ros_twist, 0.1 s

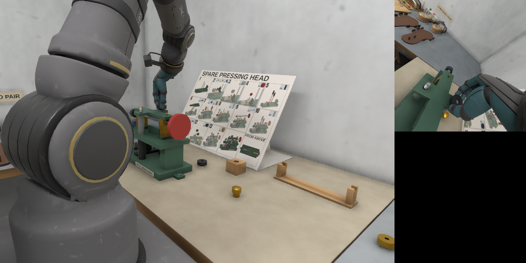R 402 361 993, 0 0 -100, 25 97 0, 19, tips 14 24 104, 18 55 105, 3 56 105. Base. Camera -16 -294 1117, 63 73 -25, 76 -64 3

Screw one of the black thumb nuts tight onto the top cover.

twist: {linear: {x: 0.000, y: 0.000, z: 0.000}, angular: {x: 0.00, y: 0.00, z: -0.09}}
gripper: {position: 0.003}
thumb: {thumb_x: 0.000, thumb_y: 0.000, thumb_z: 0.000}
index: {index_x: 0.000, index_y: 0.000, index_z: 0.000}
middle: {middle_x: 0.001, middle_y: -0.015, middle_z: -0.006}
cmd_vel: {linear: {x: 0.000, y: 0.000}, angular: {z: 0.00}}
